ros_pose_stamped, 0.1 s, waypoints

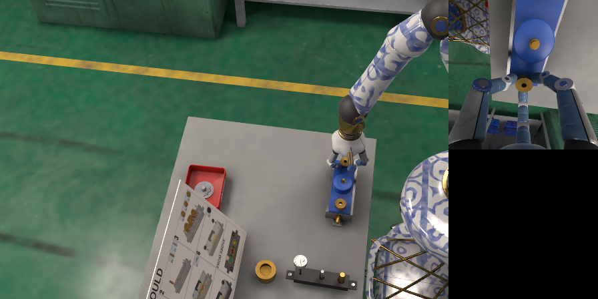R 378 -85 71, -1 0 -100, 94 -34 -1, 24, tips 0 -20 146, 19 11 146, -15 8 146. Base. Camera 417 793 1558, 17 -50 -85, -98 -19 -9
pose: {position: {x: 0.3777, y: -0.0851, z: 0.0706}, orientation: {x: -0.820, y: -0.572, z: 0.005, w: 0.004}}
gripper: {position: 0.0239}
thumb: {thumb_x: 0.0000, thumb_y: -0.0201, thumb_z: 0.1463}
index: {index_x: 0.0195, index_y: 0.0110, index_z: 0.1459}
middle: {middle_x: -0.0152, middle_y: 0.0083, middle_z: 0.1457}
base: {forward: 0.0000, left: 0.0000, turn_left: 0.000}

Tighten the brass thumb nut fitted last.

pose: {position: {x: 0.3756, y: -0.0837, z: 0.0704}, orientation: {x: -0.963, y: -0.271, z: 0.005, w: 0.000}}
gripper: {position: 0.0089}
thumb: {thumb_x: 0.0000, thumb_y: -0.0121, thumb_z: 0.1429}
index: {index_x: 0.0097, index_y: 0.0051, index_z: 0.1421}
middle: {middle_x: -0.0060, middle_y: 0.0018, middle_z: 0.1407}
base: {forward: 0.0000, left: 0.0003, turn_left: 0.000}
